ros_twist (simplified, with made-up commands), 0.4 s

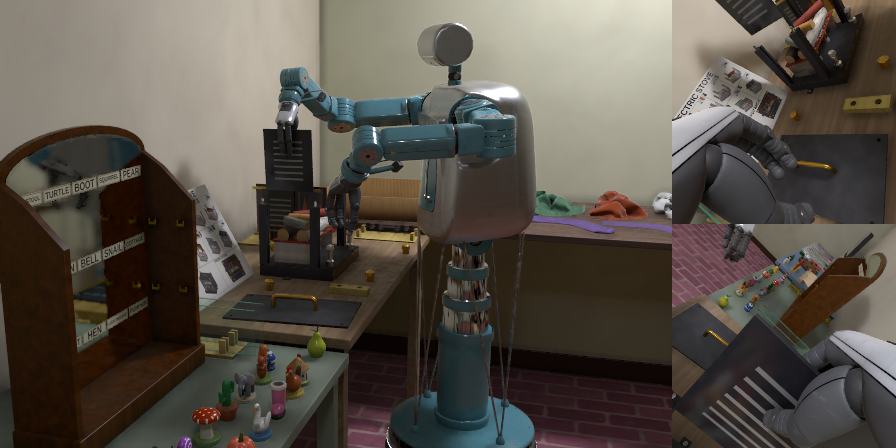R 538 1 374, 0 0 -100, 37 93 0, 0, tips 15 39 124, 24 53 125, 7 53 125. L 422 442 253, 0 0 -100, -50 87 0, 34, tips 15 -22 124, 24 -71 125, 6 -71 125. Base. Camera 601 2173 644, -9 -97 -22, -100 9 0

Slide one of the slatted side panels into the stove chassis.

right_twist: {linear: {x: -0.002, y: 0.016, z: -0.028}, angular: {x: 0.00, y: 0.00, z: 0.00}}
right_gripper: {position: 0.000}
right_thumb: {thumb_x: 0.000, thumb_y: 0.000, thumb_z: 0.000}
right_index: {index_x: 0.000, index_y: 0.000, index_z: 0.000}
right_middle: {middle_x: 0.000, middle_y: 0.000, middle_z: 0.000}
left_twist: {linear: {x: 0.000, y: 0.000, z: 0.000}, angular: {x: 0.00, y: 0.00, z: 0.00}}
left_gripper: {position: 0.034}
left_thumb: {thumb_x: 0.000, thumb_y: 0.000, thumb_z: 0.000}
left_index: {index_x: 0.000, index_y: 0.000, index_z: 0.000}
left_middle: {middle_x: 0.000, middle_y: 0.000, middle_z: 0.000}
cmd_vel: {linear: {x: 0.000, y: 0.001}, angular: {z: 0.001}}
